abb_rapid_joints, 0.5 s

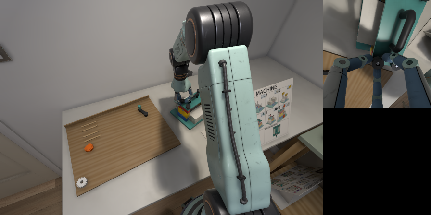R joints 30 31 94 -4 51 167, 417 -284 133, -12 -7 -99, -96 26 9, 24, tips 0 -19 145, 18 11 147, -17 11 146. Torso joints 273. Base. Head -39 48. Camera 34 160 721, 52 -42 -74, -63 -78 0
MoveAbsJ [30.1,31.4,94.4,-3.8,51.0,167.3], vmax, fine, tool0;
g_MoveTo 24.3;
Set_thumb [0.0,-19.4,145.1];
Set_index [18.2,10.6,146.9];
Set_middle [-16.9,10.5,146.0];
Set_torso [273.3];
Set_base [0.0,0.0,0.0];
Set_head [-39.0,48.0];

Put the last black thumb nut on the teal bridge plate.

MoveAbsJ [29.9,30.7,93.7,-4.0,52.7,122.3], vmax, fine, tool0;
g_MoveTo 23.6;
Set_thumb [0.0,-19.3,145.0];
Set_index [17.2,10.6,146.6];
Set_middle [-17.1,10.5,145.9];
Set_base [0.1,-0.1,0.0];
Set_head [-38.8,48.0];
